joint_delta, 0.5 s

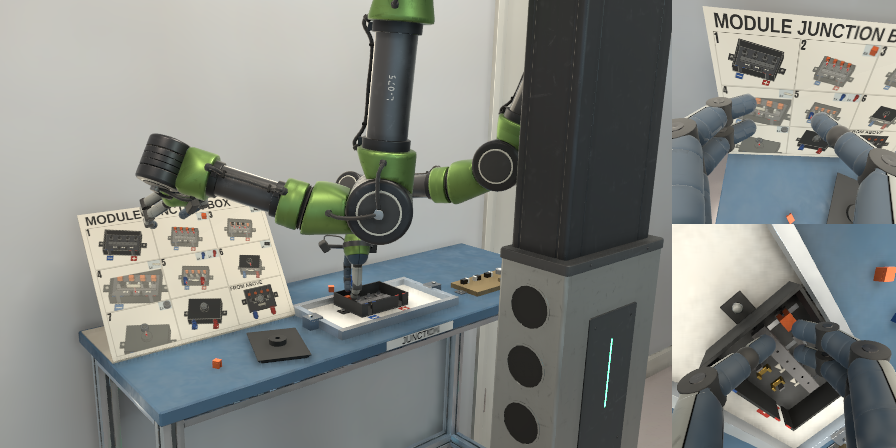R joints -23 12 70 21 -96 53, 487 -33 909, 22 -11 -97, 83 -49 25, 14, tips 0 -16 146, 12 15 146, -12 15 146. L joints 47 -4 110 66 -101 38, 500 404 1143, 82 -2 -58, -3 -100 0, 45, tips 0 32 146, 12 -31 147, -12 -31 147. Torso joints 845. Base. Camera -689 899 1434, 78 -58 -24, -60 -80 0

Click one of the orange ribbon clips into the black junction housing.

R499524448501481500499t500500500i500500499m500500500 L500500500500500500501t500500499i500499500m500499500 B500500500
